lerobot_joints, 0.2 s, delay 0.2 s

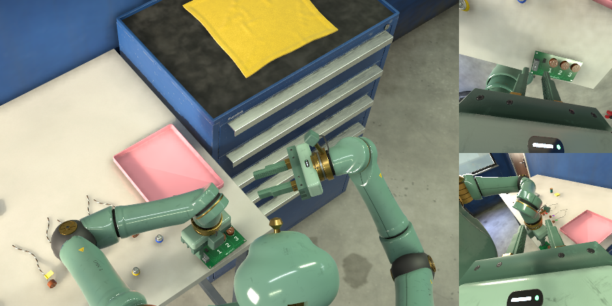R joints 61 14 -31 99 -108 95 -66, 453 38 288, -22 93 -30, 97 22 -2, 39. L joints 75 41 -77 120 -147 120 79, 408 154 63, 1 1 -100, 69 -72 0, 28. Torso joints 309. Camera -411 113 1621, 58 0 -82, 5 -100 4
{"right_j1.pos": 60.5, "right_j2.pos": 14.2, "right_j3.pos": -31.3, "right_j4.pos": 98.6, "right_j5.pos": -107.7, "right_j6.pos": 95.4, "right_j7.pos": -66.0, "right_grip.pos": 36, "left_j1.pos": 75.4, "left_j2.pos": 40.8, "left_j3.pos": -76.6, "left_j4.pos": 119.8, "left_j5.pos": -147.3, "left_j6.pos": 119.9, "left_j7.pos": 79.0, "left_grip.pos": 25, "t1.pos": 309.0}

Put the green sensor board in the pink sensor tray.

{"right_j1.pos": 60.5, "right_j2.pos": 14.3, "right_j3.pos": -31.3, "right_j4.pos": 98.7, "right_j5.pos": -107.7, "right_j6.pos": 95.5, "right_j7.pos": -66.0, "right_grip.pos": 36, "left_j1.pos": 71.8, "left_j2.pos": 40.7, "left_j3.pos": -77.4, "left_j4.pos": 118.0, "left_j5.pos": -148.6, "left_j6.pos": 116.1, "left_j7.pos": 78.9, "left_grip.pos": 25, "t1.pos": 308.9}
